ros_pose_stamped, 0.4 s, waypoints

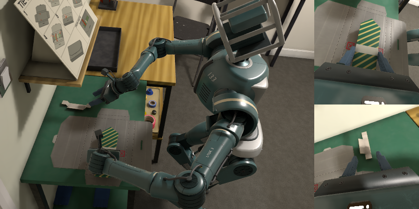R 594 11 66, 76 1 -64, 0 -100 -1, 55. L 476 273 51, 6 -70 -71, -100 -9 0, 65. Base. Camera 311 911 989, 0 -71 -71, -99 -10 10
right_pose: {position: {x: 0.5940, y: 0.0106, z: 0.0657}, orientation: {x: -0.907, y: 0.003, z: -0.422, w: 0.006}}
right_gripper: {position: 0.0553}
left_pose: {position: {x: 0.4763, y: 0.2726, z: 0.0515}, orientation: {x: 0.682, y: -0.626, z: 0.279, w: 0.255}}
left_gripper: {position: 0.0649}
base: {forward: 0.0000, left: 0.0000, turn_left: 0.000}

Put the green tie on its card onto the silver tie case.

right_pose: {position: {x: 0.6039, y: 0.0099, z: 0.0469}, orientation: {x: -0.907, y: -0.003, z: -0.421, w: 0.009}}
right_gripper: {position: 0.0493}
left_pose: {position: {x: 0.4782, y: 0.2508, z: 0.0444}, orientation: {x: 0.682, y: -0.626, z: 0.280, w: 0.255}}
left_gripper: {position: 0.0584}
base: {forward: 0.0001, left: 0.0000, turn_left: 0.000}
